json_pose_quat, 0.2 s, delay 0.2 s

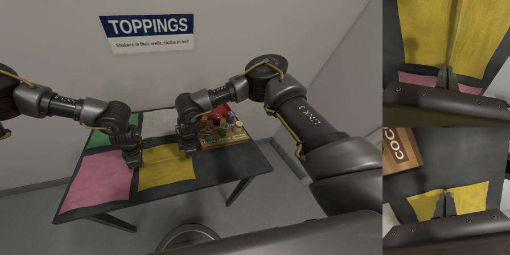R 461 -51 31, 0 0 -100, -100 -7 0, 3. L 446 170 30, 0 0 -100, -100 -7 0, 3. Base. Head -9 46. Camera 130 -12 569, 69 -10 -72, -15 -99 0
{"right": {"position": [0.461, -0.051, 0.031], "rotation": [0.002, -0.732, 0.681, 0.000], "gripper": 0.003}, "left": {"position": [0.446, 0.170, 0.030], "rotation": [0.002, -0.732, 0.681, 0.000], "gripper": 0.003}, "base": [0.000, 0.000, 0.000], "head": [-0.151, 0.800]}

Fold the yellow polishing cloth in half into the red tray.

{"right": {"position": [0.461, -0.051, 0.058], "rotation": [0.001, -0.732, 0.682, 0.000], "gripper": 0.004}, "left": {"position": [0.447, 0.170, 0.056], "rotation": [0.002, -0.732, 0.681, 0.001], "gripper": 0.000}}
